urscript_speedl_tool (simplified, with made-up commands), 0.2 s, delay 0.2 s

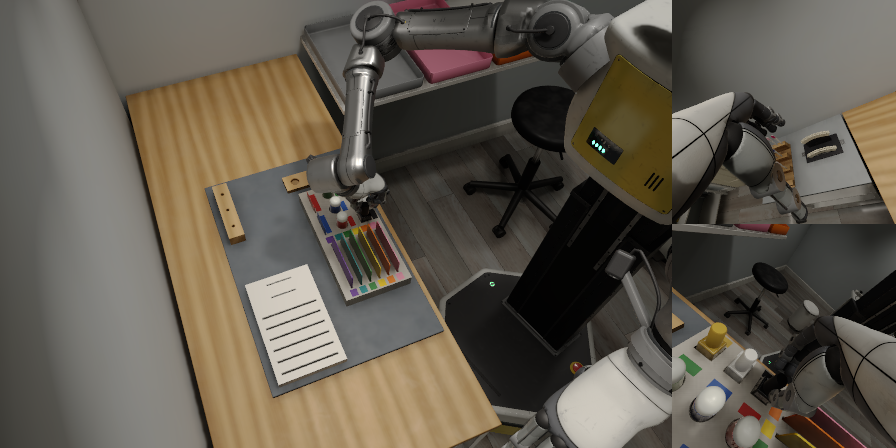R 80 1060 791, 3 100 1, 87 -4 50, 27, tips 15 29 134, 25 72 135, 7 72 135, -11 43 71. L 234 599 140, 0 100 0, 81 0 59, 104, tips 9 10 133, 25 -112 135, 7 -113 135, -11 -113 131. Base. Camera 1156, 0 82 57, 100 0 0

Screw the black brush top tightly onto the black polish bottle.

right: speedl(in_tool([0.008, -0.002, 0.009, 0.00, 0.00, 0.00]), a=5)
right: rq_move(202)
right: set_thumb([0.006, 0.020, 0.000])
right: set_index([-0.001, -0.012, -0.002])
right: set_middle([-0.001, -0.021, 0.000])
right: set_ring([0.000, 0.000, 0.000])
left: speedl(in_tool([0.002, 0.001, -0.001, 0.00, 0.00, 0.00]), a=5)
left: rq_move(0)
left: set_thumb([0.000, 0.000, 0.000])
left: set_index([0.000, 0.000, 0.000])
left: set_middle([0.000, 0.000, 0.000])
left: set_ring([0.000, 0.000, 0.000])
set_base([0.000, 0.000, 0.00])
